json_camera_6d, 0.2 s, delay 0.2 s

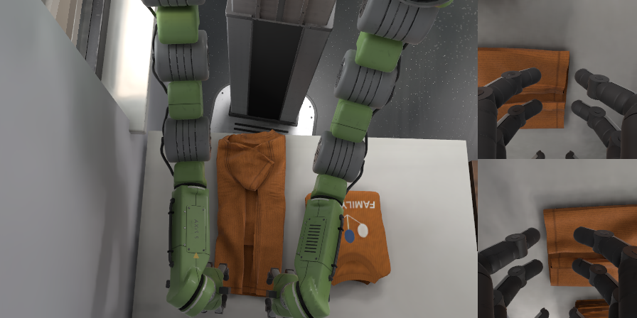R -53 317 1068, 16 25 95, 8 -97 24, 32, tips 19 -24 146, 18 24 146, -18 23 146, -18 -24 146. L 93 330 1065, -15 24 96, -8 96 -25, 32, tips 19 24 147, 18 -24 147, -18 -23 147, -18 23 147. Base. Camera 1203, 0 -25 -97
{"right": {"position": [-0.053, 0.317, 1.068], "rotation": [-0.983, -0.042, 0.177, 0.084, -0.967, 0.240], "gripper": 0.032, "thumb": [0.019, -0.024, 0.146], "index": [0.018, 0.024, 0.146], "middle": [-0.018, 0.023, 0.146], "ring": [-0.018, -0.024, 0.146]}, "left": {"position": [0.093, 0.330, 1.065], "rotation": [0.985, 0.119, 0.124, -0.085, 0.965, -0.250], "gripper": 0.032, "thumb": [0.019, 0.024, 0.147], "index": [0.018, -0.024, 0.147], "middle": [-0.018, -0.023, 0.147], "ring": [-0.018, 0.023, 0.147]}, "base": [0.000, 0.000, 0.000]}

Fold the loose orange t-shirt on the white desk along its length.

{"right": {"position": [-0.035, 0.329, 1.101], "rotation": [-0.984, -0.033, 0.177, 0.077, -0.967, 0.243], "gripper": 0.032, "thumb": [0.019, -0.023, 0.146], "index": [0.018, 0.024, 0.146], "middle": [-0.018, 0.024, 0.146], "ring": [-0.018, -0.024, 0.146]}, "left": {"position": [0.081, 0.339, 1.098], "rotation": [0.986, 0.110, 0.129, -0.075, 0.966, -0.249], "gripper": 0.032, "thumb": [0.019, 0.024, 0.147], "index": [0.018, -0.024, 0.147], "middle": [-0.018, -0.024, 0.146], "ring": [-0.018, 0.024, 0.147]}, "base": [0.000, 0.000, 0.000]}
